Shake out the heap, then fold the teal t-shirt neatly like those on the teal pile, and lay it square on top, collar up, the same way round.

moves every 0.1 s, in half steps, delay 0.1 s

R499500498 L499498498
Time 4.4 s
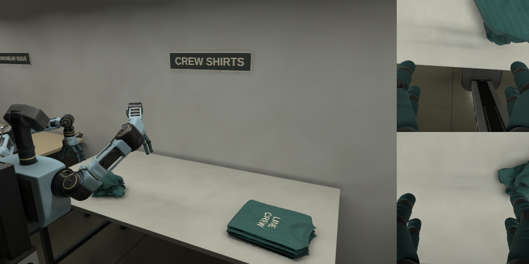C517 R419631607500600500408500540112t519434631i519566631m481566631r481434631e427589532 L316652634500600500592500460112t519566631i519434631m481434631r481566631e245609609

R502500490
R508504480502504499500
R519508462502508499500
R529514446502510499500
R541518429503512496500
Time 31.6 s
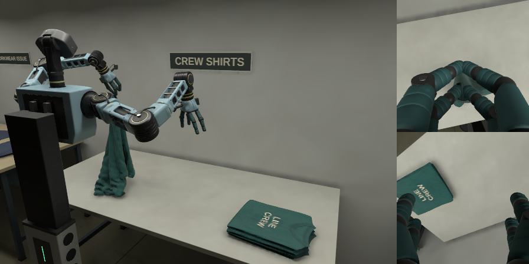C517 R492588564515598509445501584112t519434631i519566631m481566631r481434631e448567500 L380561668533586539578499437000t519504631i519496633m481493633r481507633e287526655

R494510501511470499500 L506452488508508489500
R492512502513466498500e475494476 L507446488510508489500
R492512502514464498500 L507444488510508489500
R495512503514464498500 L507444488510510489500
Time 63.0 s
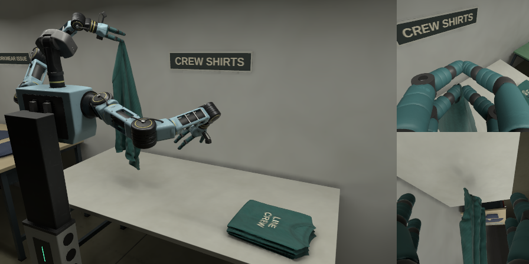C517 R487607571456574551425500434112t519434631i519566631m481566631r481434631e448574501 L397487654584534541544500410000t519504631i519496633m481492633r481505632e289512645

R461526525506508504500t500503500i500497500m500497500r500503500e481518489 L500502513502494499500
R451534532506510504500t500508502i500488503m500488503r500512503e476524487 L502502517501492497500
R443538539508510503500t500501498i500500498m500500498r500500498e471528485 L503502521501492497500
R439538543509512505500t500503500i500494501m500494501r500506501 L504502522503492496500
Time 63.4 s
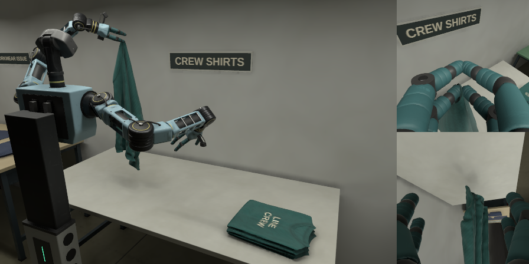C517 R481612575457572554422500437105t519439632i519560633m481560633r481440633e445577499 L398487657583534544547500412000t519504631i519496633m481492633r481505632e290512645

R438538546509512505500t500512502i500481502m500481502r500519502 L504502522503492496500
R438536546509512505500t500502500i500498500m500498500r500502500 L504502522503490496500
R438536546509512505500t500509501i500488501m500488501r500512501e475520490 L502502523501490497500
R438534546510512506500t500496498i500506498m500506498r500494498e476522492 L504502522502490499500
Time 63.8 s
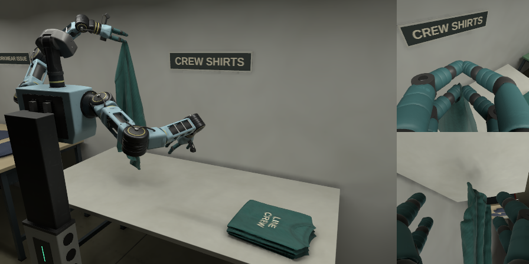C517 R471619583459569560418501443084t519448634i519548635m481548635r481452635e440580496 L400488661581532549551500414000t519504631i519496633m481492633r481505632e291512645

R438534546510512506500t500507500i500490500m500490500r500510500e481514493 L504502522504492498500
R438532546509512505500t500499499i500503498m500503498r500497498e489498492 L504502522503492496500
R438530546509510505500t500509501i500489500m500489500r500512500e498484492 L502504523503492496500
R438528547509512505500t500500499i500504498m500504498r500497498e506478495 L502502523503490496500
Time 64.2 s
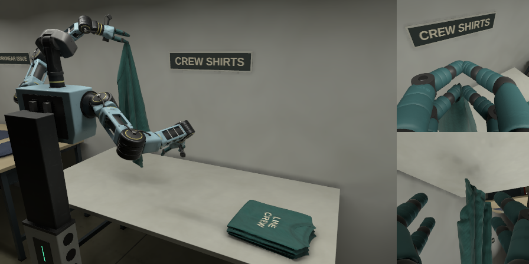C517 R461625592461564566414501449079t519450633i519546634m481546634r481454634e436583494 L401489665579530553556501417000t519504631i519496633m481492633r481505632e293512645

R437526548509512505500t500496499i500507498m500507498r500493498e515470499 L504502522503490496500
R437524548509512505500t500495498i500509498m500509498r500491498e515480504 L504502522501490497500
R437522548509512505500i500504499m500504499r500496499e521480507 L504502522501492497500
R437518548509512505500t500505500i500493500m500493500r500508500e531474514 L504502522501492497500
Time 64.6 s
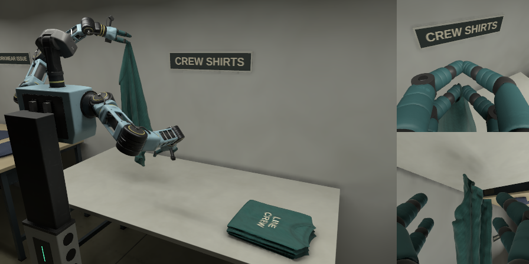C517 R450630601464560572411500454086t519448632i519550632m481550632r481450632e438578494 L402489670576528558560501420000t519504631i519496633m481492633r481505632e294512645

R437516548509512505500t500504500i500497500m500497500r500502500e544462523 L504502522504492498500
R437516548509512505500t500509500i500488500m500488500r500512500e554458534 L504502522504490498500
R440516547510512502500t500500499i500501500m500501500r500499500e559458545 L503502521504490498500
R456510532507510501500t500499500i500503499m500503499r500497499e555456545 L500502513
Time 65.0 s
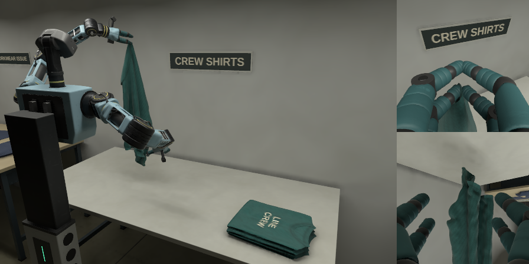C517 R440633609467555577408500461077t519453631i519546632m481546632r481454632e445573498 L404490674574527562564501423000t519504631i519496633m481492633r481505632e296512645

Ri500505499m500505499e543456539
Re533458531
R495500498e523470524
Re520474524
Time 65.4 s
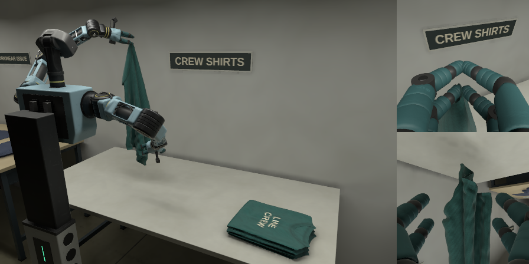C517 R435634614470552580406500465080t519452631i519548631m481548631r481452631e453565504 L404490677572526564567501425000t519504631i519496633m481492633r481505632e297512645

Re516480519
Re515480517
Re515482517
Re515482517
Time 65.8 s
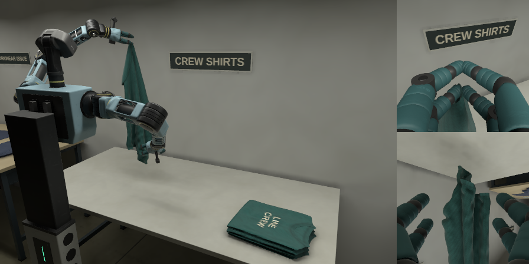C517 R435634614470552580406500465080t519452631i519548631m481548631r481451631e455561507 L404490676572526565567501425000t519504631i519496633m481492633r481505632e297512645

Re513482518
hold
R497498499e510484517 Le498496501
Re511482519 Le499500498
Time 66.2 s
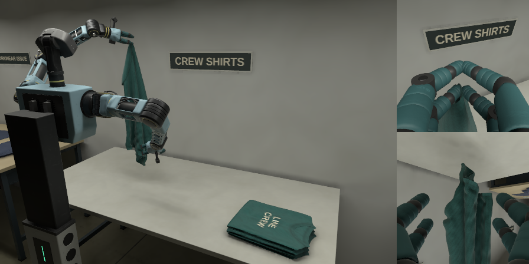C517 R435634614470552580406500465080t519452631i519548631m481548631r481451631e457558510 L404490676572526565567501425000t519504631i519496633m481492633r481505632e297511645

hold
Re511484519 Le501500497
Re510480520
Re510478522
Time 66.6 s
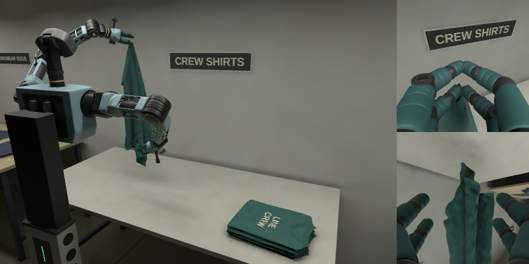C517 R435634614470552580406500465080t519452631i519548631m481548631r481451631e459555513 L404490677572526565567501425000t519504631i519496633m481492633r481505632e296511645

R495500503t500501500i500498500m500498500r500502500e510488520 L496498500
R481504516504504500500t500505501i500492501m500492501r500509501e510516515 L498498505499498498500
R463506529507508501500t500501500i500498500m500498500r500502500 L502500513501496497500
R448508540508510503500t500508500i500488500m500488500r500512500 L502502517501492497500
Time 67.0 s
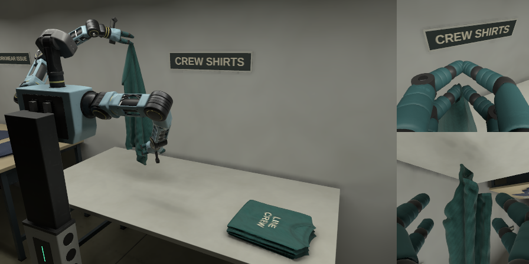C517 R434635615471552580406500465077t519453631i519546631m481546631r481453631e460553516 L404490677572526565567501426000t519504631i519496633m481492633r481505632e297511644

R439512545508512503500t500499500i500499500m500499500r500501500 L503502521501492497500
R438514547507512501500t500507500i500489500m500489500r500512500 L503502521503492496500
R438516550509514500500t500500499i500503500m500503500r500497500 L502502523503492496500
R438514552509514500500i500498500m500498500r500502500 L502502523504490498500
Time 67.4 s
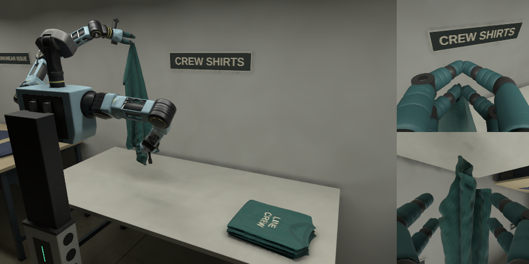C517 R425636623475546585404500471067t519456632i519540631m481540631r481460631e463562522 L406491681569525568570500429000t519504631i519496633m481492633r481505632e299512644

R437514553509514500500t500500499i500504500m500504500r500496500 L504502522502490499500
R437510553508514503500t500503500i500500499m500500499r500500499 L504502522501490497500
R435508554510514502500e501560589 L504502522503492496500
R438506550510514502500t500503501i500495500m500495500r500505500 L503502521503492496500
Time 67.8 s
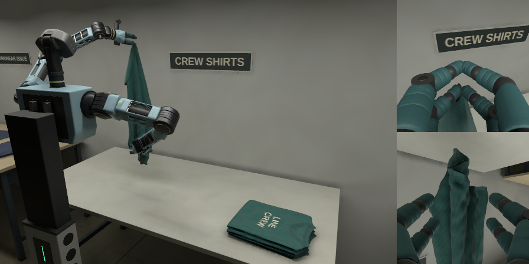C517 R415639632482541589402501479065t519459631i519540631m481540631r481460631e465573535 L407491685565523572574500433000t519504631i519496633m481492633r481505632e302512644

R443504547509512500500t500509500i500485499m500485499r500515499 L502502519503492496500
R450502540507510501500t500503500i500495500m500495500r500505500 L501502515
R461500530505508502500t500501500i500502500m500502500r500498500 L501500511502494499500
R474498519t500497500 L498498505
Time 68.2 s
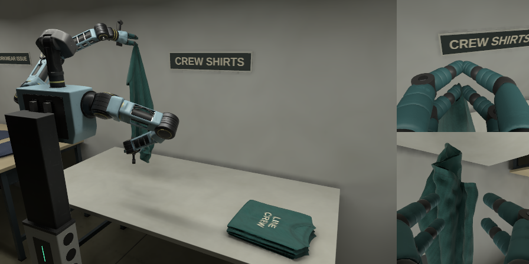C517 R405640641488536592401500487049t519466631i519531631m481531631r481469631e463582549 L408492689563521575577500436000t519504631i519496633m481493633r481505632e304512644

hold
hold
L496498497
hold
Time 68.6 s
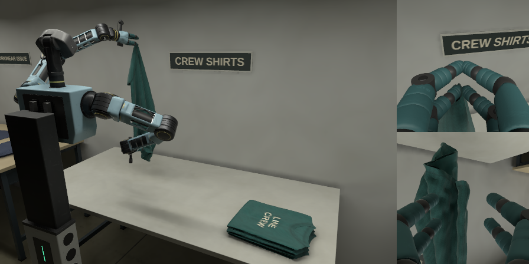C517 R402640644490535593401500489057t519463631i519537631m481537631r481463631e462585552 L408492690561521576578500437000t519504631i519496633m481493633r481505632e305512643

hold
hold
hold
hold
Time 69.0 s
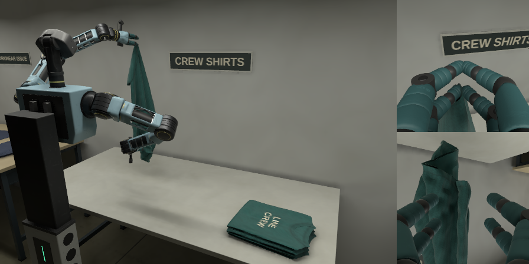C517 R402640644489535593401500489058t519463631i519537631m481537631r481463631e462585552 L409492690561521576578500437000t519504631i519496633m481493633r481505632e305512643

hold
hold
hold
hold
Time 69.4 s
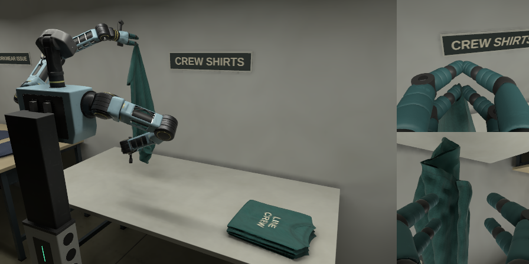C517 R402640644489535593401500489058t519463631i519537631m481537631r481463631e462585552 L409492690561521576578500437000t519504631i519496633m481493633r481505632e305512643

hold
hold
hold
hold
